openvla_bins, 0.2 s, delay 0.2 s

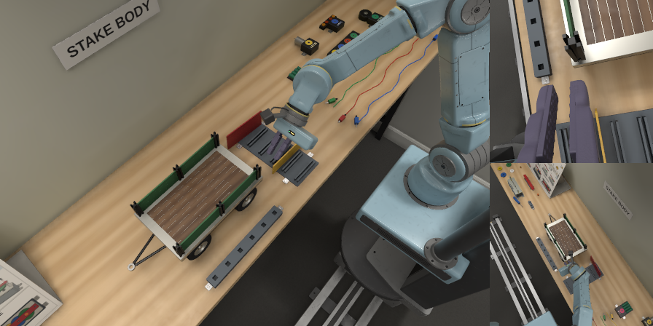R 70 -30 850, -46 81 36, -72 -58 37, 12. Base. Camera 1740, -2 -51 -86

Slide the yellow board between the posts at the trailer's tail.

143 119 140 129 131 129 43 128 128 128
